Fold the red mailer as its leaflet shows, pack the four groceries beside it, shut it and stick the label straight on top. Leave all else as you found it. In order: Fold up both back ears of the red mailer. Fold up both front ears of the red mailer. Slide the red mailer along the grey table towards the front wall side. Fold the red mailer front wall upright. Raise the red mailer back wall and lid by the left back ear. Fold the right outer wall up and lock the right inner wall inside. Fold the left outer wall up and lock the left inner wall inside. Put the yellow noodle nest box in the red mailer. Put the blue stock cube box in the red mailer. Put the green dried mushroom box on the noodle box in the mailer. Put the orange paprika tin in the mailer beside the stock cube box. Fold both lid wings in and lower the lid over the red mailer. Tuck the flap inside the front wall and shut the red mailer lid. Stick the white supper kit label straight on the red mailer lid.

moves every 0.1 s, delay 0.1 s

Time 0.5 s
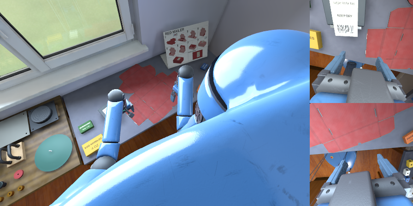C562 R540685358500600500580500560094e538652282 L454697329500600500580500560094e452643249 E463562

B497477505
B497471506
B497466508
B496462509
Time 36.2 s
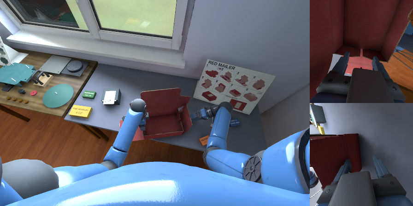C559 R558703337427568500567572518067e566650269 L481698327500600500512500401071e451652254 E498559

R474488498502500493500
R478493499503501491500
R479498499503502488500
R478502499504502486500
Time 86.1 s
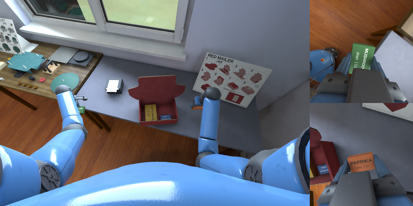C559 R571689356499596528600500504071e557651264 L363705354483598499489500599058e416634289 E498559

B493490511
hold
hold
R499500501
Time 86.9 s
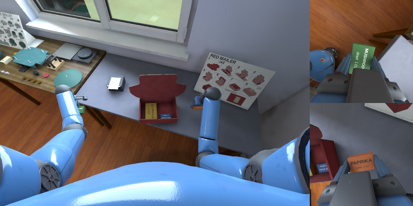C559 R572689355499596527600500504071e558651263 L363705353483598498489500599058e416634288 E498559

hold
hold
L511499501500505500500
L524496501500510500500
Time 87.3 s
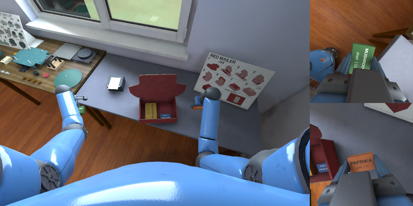C560 R572689355499596527600500504071e558651262 L365705353483599499492500600058e418635287 E498559

L534495501500514500500
R500500498 L541494502500517500500
L543494502500518500500
R499499499 L543495502500518500500
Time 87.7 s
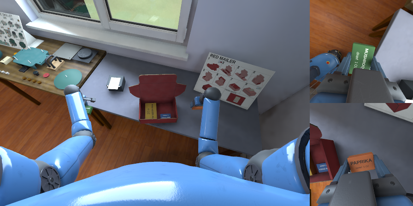C559 R571689355499596527600500504071e557651262 L382703354483598503516500599058e427642281 E498559

R499499500501500500500 L543495502500518500500
R499500499 L543495502500518500500
L543494503500518500500
R499499499 L543494502500518499500
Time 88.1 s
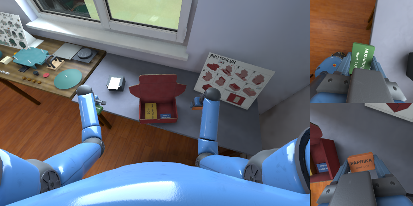C559 R571689355499596528600500504071e558652262 L401701356484598508543500590058e436646275 E498559

L543494502500518499500
L543495502499518500500
R500500499 L543495503500518500500
R499500499 L543495503500518499500
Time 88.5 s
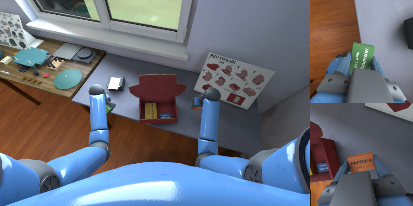C559 R571689354499596528600500504071e557652261 L420698357486598512566500575058e442648271 E498559

L543494502500518499500
R499499499 L543494502500518500500
R500499499501500500500 L543494502500518500500
R500500499 L544494503500518500500
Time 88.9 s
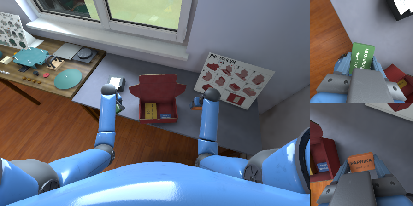C559 R571689354499596528600500504071e557652261 L437696358490598514582500557058e445648270 E498559

R499500499 L544494503500518499500
L543494503500518499500
R499499499 L543494502500518500500
L543494502500518500500
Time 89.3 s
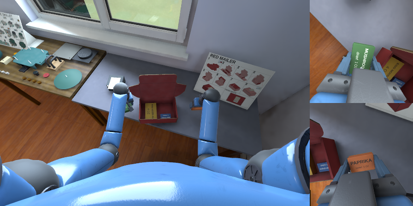C559 R570689354499596529600500504071e557652260 L458693359494598517596500529058e451648271 E498559

R500500499 L543495502500518499500
R500500499 L543494503500517499500
R499500499 L546494503500512500500
L548497502500506500500
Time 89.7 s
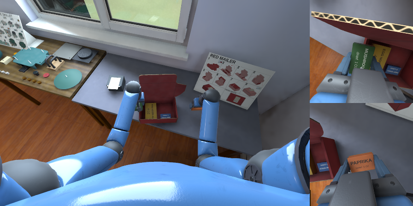C559 R570689353499596529600500504071e557652260 L478691360499598518600500506058e456646274 E498559

R499500499 L544508502500503500500
R500499499501500500500 L536520502
R500499499 L520524501500500499500
R499500499 L506522500
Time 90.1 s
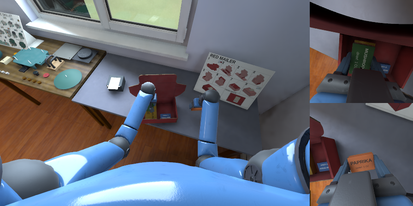C559 R570689353499595530600500504071e557652259 L493698361499598517600501503058e462644277 E498559

L499521500
R498499499 L499520500
R499499499 L499516500
L500510500
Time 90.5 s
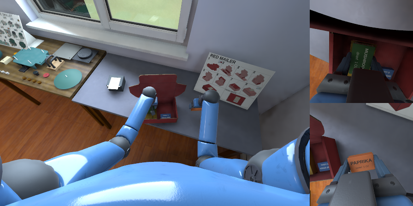C559 R569689353499595530600500504071e557652259 L493706361500598517600500503058e462644277 E498559

R500500499
R499500499501501500500 L500502500500500500512
R499500499
R496500500500500500500
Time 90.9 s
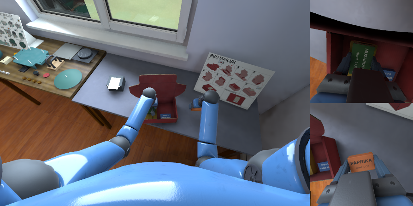C559 R569689353499595531600500503071e557652259 L493707361499598517600500503058e462644278 E498559

R480499504498500500500
R462499507496500500500 L500501500
R453499509496500500500 L499496500
R451499509496500500500 L499488500
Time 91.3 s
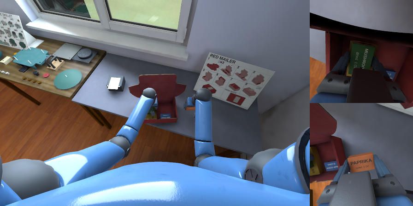C559 R558689354499596527600500503070e555652260 L493707361499599517600500504070e462644277 E498559

R452499508496500500500 L500471499
R453499508496500500500 L498458499500501500497
R453499508496500500500 L488466498502508499500
R453502508496499500500 L477480497503515497500
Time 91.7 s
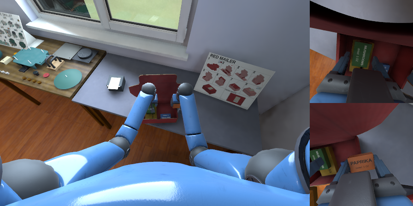C559 R534689359500598520600499503070e549649271 L491693361501598519600499499067e460645276 E498559

R459513506497499500500 L471488496504518496497
R467524504 L471489497504518496500
R482532501500500501500 L473490498504518496497
R495536500 L474490500504518496500
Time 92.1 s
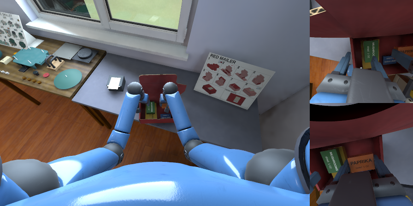C559 R520699361500598517600499504070e545648275 L479688359513597523596494471061e454648270 E498559

R501538499500500501500 L476490501504518496497
R502536500 L477489502504518495500
R501525500 L478490503504518495497
R500512500 L479490504504518495500
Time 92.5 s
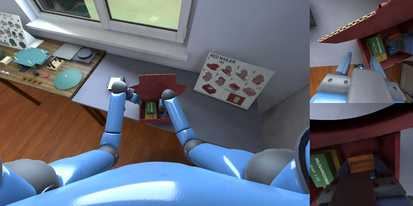C559 R520714361500599517600500504070e545648275 L468684360526594523584490446055e448649269 E498559

R500504500 L480490505504517496497
R500501500500500500511 L482490506504517496500
L485490506504518495497
L486489507504518495500
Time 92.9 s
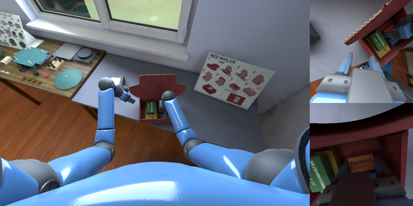C559 R520715361500599517600500504072e545648275 L461680362537590521568489427049e445648272 E498559

L487490508504518495497
R500499499 L489489510504517495500
R500495499 L491489510504517494497
R500489500 L492489510504518494500
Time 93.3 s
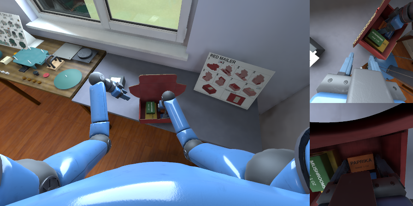C559 R520714361500599517600500504081e545648275 L456675366549586515545489411043e441644280 E498559

R500476500 L494489512505518495497
R500463500 L496488513505517495500
R500458500 L498488513504517494500
R502460500500499500497 L500489512504517494500
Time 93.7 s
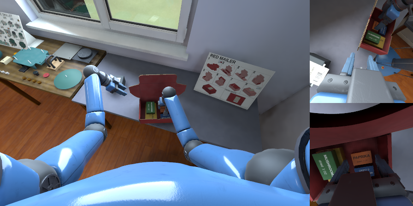C559 R520700361499598517600500504081e545648275 L454670372561580504515493401040e435636293 E498559

R510468498502493502496 L501491511504514496500
R520478496503486505500 L501493508503509497500
R525484496504483506500 L501495504501505499500
R525485497504482506497
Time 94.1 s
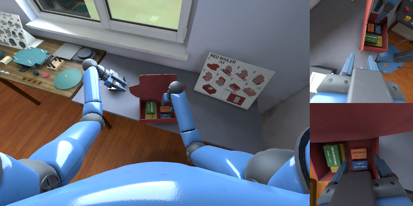C559 R527689360490597521598505521077e549649271 L454667376564576497499497400040e434631300 E498559

R524486498504482505500
R521488500504483505497
R512493500503490503500
R504498500501497501497
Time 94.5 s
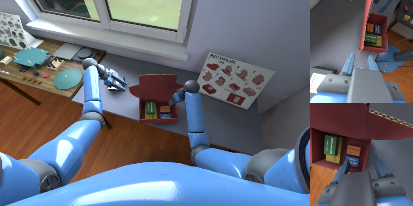C559 R535684359479595523590510542071e553650270 L454667376564577497499497400040e434630300 E498559

hold
R500500500500500499497
hold
R500500500500500500497
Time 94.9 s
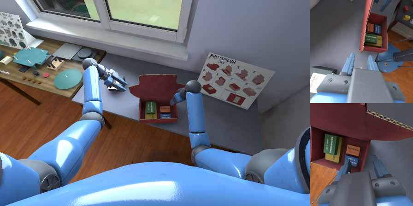C559 R536684359479595523589509544065e553650269 L454667376564577497499497400040e434630300 E498559

hold
R505497500501497501497
R513493502502490503500
R520491503504484505497
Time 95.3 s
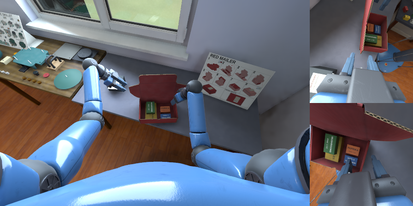C559 R537683359477595523588510547059e554650269 L454667376564577497499497400040e434630300 E498559

R522490505505482506500
R521490506504482506497
R519490508504483505500
R518492509504483505497
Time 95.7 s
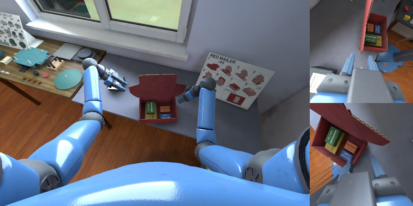C559 R547678362461590520568514572053e559648275 L454667376564577497499497400040e434631300 E498559

R517492509505482505500
R516492510505482505497
R514492511504482505500
R512492512504482504497
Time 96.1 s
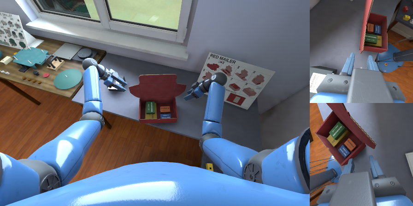C559 R554675367449585513545513588047e564644284 L454667376564577497499497400040e434631300 E498559

R510491513505482504500
R508491514504482505497
R505491515504482505500
R503490515504483504500
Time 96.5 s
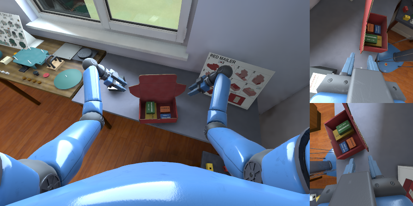C559 R558672372442581505521510597041e568639292 L454667376564577497499497400040e434631300 E498559

R501489515504483504500
R499490514504484504500
R497492512503487503500
R497494507502492502500
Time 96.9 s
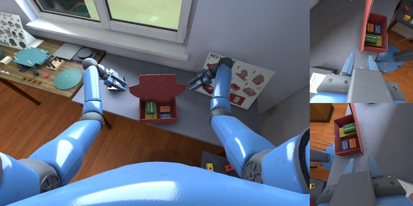C559 R558668379437577494496504600041e572630304 L454667376564577497499497400040e434631300 E498559

R498497503
hold
R500500499500500500500
hold
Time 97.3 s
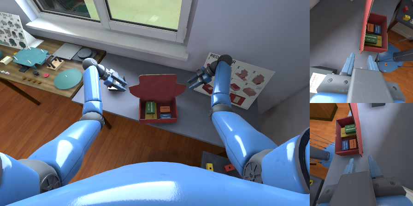C559 R557667380436577492491503600041e573626308 L454667376564577497499497400040e434631300 E498559

L500500500
R496504500 L503504500
R489512499 L510513499
R483519497501500500500 L516520499501500500500
R481521497 L518521499
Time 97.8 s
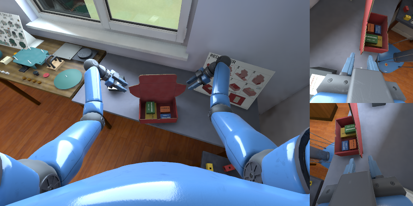C559 R554670380436576492491503600041e570628307 L457671376564577497499497400040e436632299 E498559

R483519498501500500460 L516519498501500500460
R487514498 L512514499
R492509498 L508509499
R497504499
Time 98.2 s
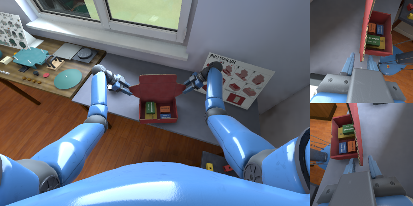C559 R548677379436577493491502600041e568630305 L463677376564577498499498400040e438633298 E498559

R499501498500503500500 L501501498500496500500
R500499495500511500500 L500499495500489500500
R500499492500517500500 L501500492500483500500
R500499490500519500500 L501500491500481500500
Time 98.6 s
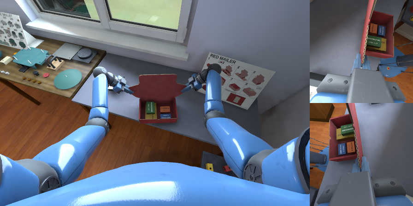C560 R547679377436577497498502600006e567633301 L464678374564577503507498400006e439636293 E498559

R499499490500519500500 L501500491500482500500
R499499492500518500500 L502500491500482500500
R498500493500518500500 L503500492500481500500
R497500493501519500500 L504500493500481500500
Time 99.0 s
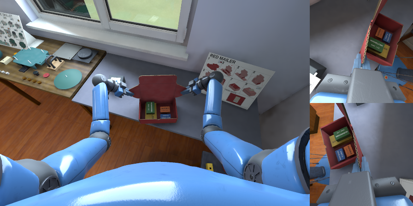C559 R547678374438577517529502596006e564644285 L464678371560577523538499407006e442646277 E498559

R496500492501519499500 L504500493501482500500
R496499492500518499500 L505500492501482500500
R495500492500518499500 L506500493500482501500
R494500493500518499500 L506500494500482501500
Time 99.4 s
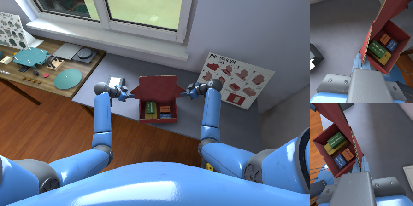C559 R545678371445577533552501585006e561648275 L466678368552576538559499420006e444649268 E498559

R493500494500518499500 L506500494501482501500
R493500494500518499500 L507500494501482501500
R493500494500518499500 L507500495500482500500
R493500494500518500500 L507500496500482500500
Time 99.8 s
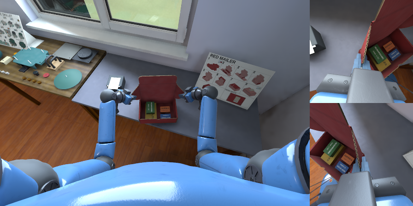C559 R543678368457577548574500567006e557651263 L468678365539577551580500439006e447652257 E498559

R493501494502517500500 L508501495502483500500
R493503493505516500500 L508503493506484500500
R493504491508516501500 L507504492508484500500
R493505491508516501500 L507505492508484499500
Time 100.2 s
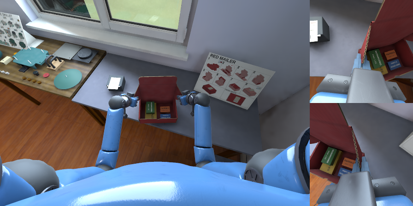C559 R540679365473573563591498541006e554653248 L472679362522573565594502466006e447653245 E498559

R492504492508515502500 L507505492509484499500
R492505493508516502500 L507506493509485498500
R493506493508516503500 L507506494509485497500
R493506493508515503500 L507506495508484497500
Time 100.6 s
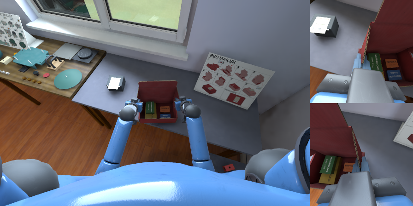C559 R537681362489563577599497517006e556652237 L475681359506563577599503490006e445653238 E498559

R494506494509514504500 L507506495509485497500
R495507494510512504500 L505507494511488497500
R496509493513507503500 L503509493513493498500
R499511492516502501500 L500510493516498500500
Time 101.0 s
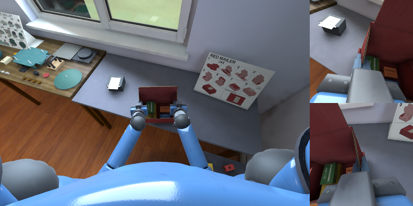C559 R535683359501552585600501499006e559652233 L477683357493552585600499509006e444653236 E498559

R501511493516499500500 L499511493516501501500
R501509494512499500500 L500509494513501501500
R501508496510499500500 L500507496510500501500
R501507497509499500500 L499506498509500501500
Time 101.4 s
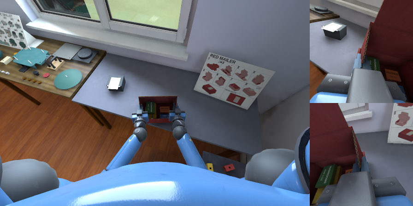C559 R535688356500530595600503499006e562651228 L478688354493530595600497508006e441652232 E498559

R501507497509500500500 L499506498509501501500
R501507497508500500500 L499506498509501501500
R501507497507499500500 L500505498508500501500
R501504499504499500500 L500503499505500501500
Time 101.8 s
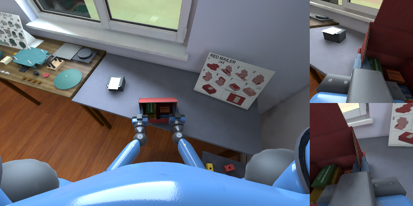C559 R535691355499516599600502501006e561651228 L477691353494517598600497506006e441652233 E498559

R501502499501500500500
hold
hold
hold
hold
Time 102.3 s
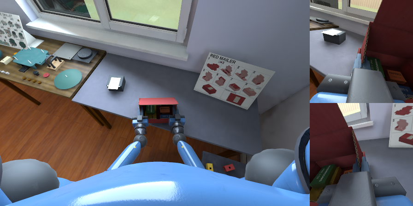C559 R535691355499514599600502501006e561651228 L477692353494514599600498506006e441652233 E498559

L500499500
R500501500
hold
hold
L501499500500500500516
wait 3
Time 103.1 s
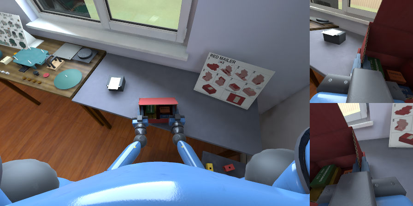C559 R535691355499514599600502501006e561651228 L477692353494514599600498506022e441652233 E498559

hold
hold
L500499497
L500497483
L501496469
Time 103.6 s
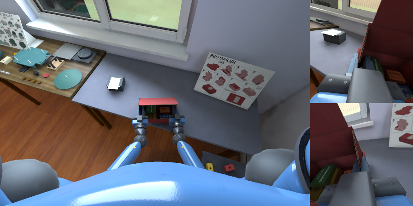C559 R535691355498514599600502501006e561651228 L477691350494514599600498506022e439652231 E498559

L502495464
L498495467
L481496478
L467497490500500502540
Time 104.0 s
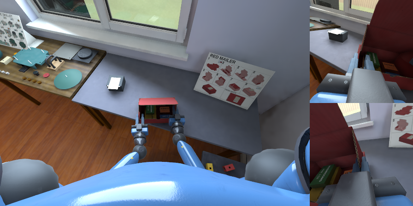C559 R535691355499514599600502501006e561651228 L475689336494514599600498506022e430649223 E498559

L469494495497502508540
L478490497494504514540
L484487501493505517540
L486486504493506516540
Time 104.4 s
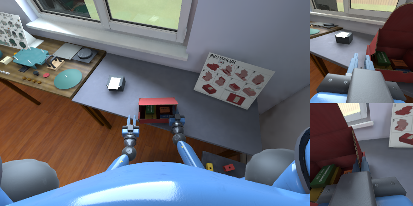C559 R535691355499514599600502501006e561651228 L464685335496520598599516501032e430646212 E498559

L488486507493505514532
L491486507494505513500
L493486508494505513500
L494486510494505513500
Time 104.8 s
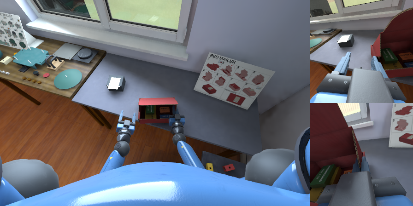C559 R535691355499514599600502501006e561651228 L460680337499528596594533492064e434645208 E498559

L495486511494505512500
L496484512493506512500
L497481514491507514500
L500479517491508516500
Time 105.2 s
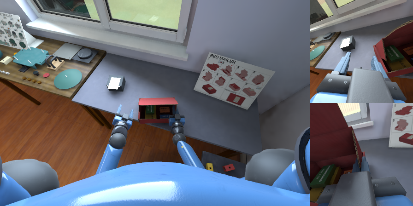C559 R535691355499514599600502501006e561651228 L457671343500539592584550478064e440647211 E498559

L504479517491508516500
L507479517490508515500
L510479517490509514500
L513480515491510514500
